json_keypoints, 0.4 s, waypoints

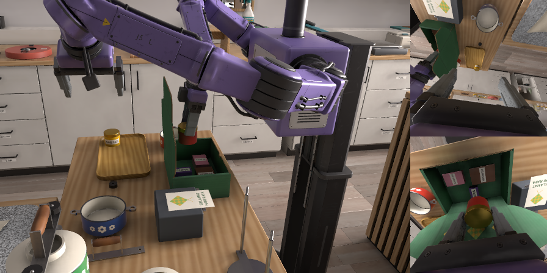R 355 44 186, 19 0 -98, -5 100 -1, 57. L 580 250 372, 0 -59 -81, 100 1 0, 94. Base. Camera 476 998 603, -16 -89 -42, -99 16 3
{"right": {"points": [332.7, 44.0, 304.2, 356.9, 5.3, 186.8, 353.3, 81.9, 185.8]}, "left": {"points": [579.9, 320.8, 469.2, 637.3, 250.5, 372.1, 523.3, 249.9, 372.2]}, "base": [0.0, 0.0, 0.000]}

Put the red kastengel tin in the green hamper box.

{"right": {"points": [343.1, 87.8, 270.4, 368.2, 52.1, 152.7, 365.0, 126.0, 152.8]}, "left": {"points": [581.0, 321.6, 469.0, 637.7, 250.6, 372.0, 523.7, 250.9, 372.2]}}
